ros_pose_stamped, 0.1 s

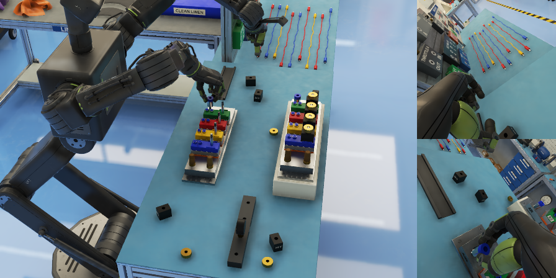R 378 137 82, -1 1 -100, 87 50 0, 13, tips 15 32 124, 24 59 125, 7 60 126, -10 43 56, -22 42 51. L 508 389 131, 0 3 -100, -3 -100 -3, 24, tips 17 -20 106, 16 -74 107, 7 -44 74, -10 -40 66, -21 -39 60. Base. Camera 722 -1368 1122, -18 77 -62, 98 21 -3
right_pose: {position: {x: 0.3778, y: 0.1374, z: 0.0821}, orientation: {x: -0.499, y: -0.866, z: -0.002, w: 0.005}}
right_gripper: {position: 0.0127}
right_thumb: {thumb_x: 0.0149, thumb_y: 0.0316, thumb_z: 0.1245}
right_index: {index_x: 0.0236, index_y: 0.0587, index_z: 0.1250}
right_middle: {middle_x: 0.0068, middle_y: 0.0600, middle_z: 0.1260}
right_ring: {ring_x: -0.0102, ring_y: 0.0434, ring_z: 0.0558}
right_little: {little_x: -0.0218, little_y: 0.0419, little_z: 0.0509}
left_pose: {position: {x: 0.5083, y: 0.3887, z: 0.1308}, orientation: {x: -1.000, y: 0.016, z: 0.000, w: 0.014}}
left_gripper: {position: 0.0243}
left_thumb: {thumb_x: 0.0167, thumb_y: -0.0197, thumb_z: 0.1061}
left_index: {index_x: 0.0164, index_y: -0.0741, index_z: 0.1073}
left_middle: {middle_x: 0.0066, middle_y: -0.0438, middle_z: 0.0742}
left_ring: {ring_x: -0.0097, ring_y: -0.0403, ring_z: 0.0657}
left_little: {little_x: -0.0214, little_y: -0.0393, little_z: 0.0598}
base: {forward: 0.0000, left: 0.0000, turn_left: 0.000}

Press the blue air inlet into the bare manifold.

right_pose: {position: {x: 0.3785, y: 0.1372, z: 0.0821}, orientation: {x: -0.499, y: -0.866, z: -0.001, w: 0.002}}
right_gripper: {position: 0.0005}
right_thumb: {thumb_x: 0.0158, thumb_y: 0.0446, thumb_z: 0.1212}
right_index: {index_x: 0.0229, index_y: 0.0534, index_z: 0.1233}
right_middle: {middle_x: 0.0057, middle_y: 0.0522, middle_z: 0.1221}
right_ring: {ring_x: -0.0103, ring_y: 0.0437, ring_z: 0.0556}
right_little: {little_x: -0.0214, little_y: 0.0417, little_z: 0.0511}
left_pose: {position: {x: 0.5083, y: 0.3887, z: 0.1307}, orientation: {x: -1.000, y: 0.016, z: 0.000, w: 0.014}}
left_thumb: {thumb_x: 0.0168, thumb_y: -0.0197, thumb_z: 0.1061}
left_index: {index_x: 0.0163, index_y: -0.0740, index_z: 0.1073}
left_middle: {middle_x: 0.0066, middle_y: -0.0438, middle_z: 0.0737}
left_ring: {ring_x: -0.0098, ring_y: -0.0403, ring_z: 0.0655}
left_little: {little_x: -0.0210, little_y: -0.0394, little_z: 0.0592}
